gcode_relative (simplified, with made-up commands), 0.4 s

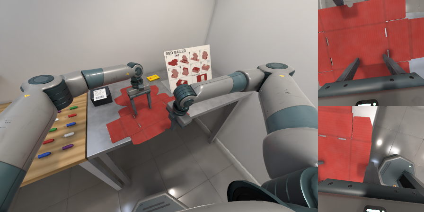R 454 -189 13, 13 4 -99, -95 -29 -14, 0. L 637 -48 16, -16 -5 -99, -30 96 0, 91. Base. Camera 131 -22 531, 69 -18 -70, -26 -97 0

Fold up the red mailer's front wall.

T1 G91 G1 X15.1 Y4.6 Z33.9 A1.5 B-4.8 C-0.2 S0.0
T2 G91 G1 X0.1 Y-0.2 Z0.3
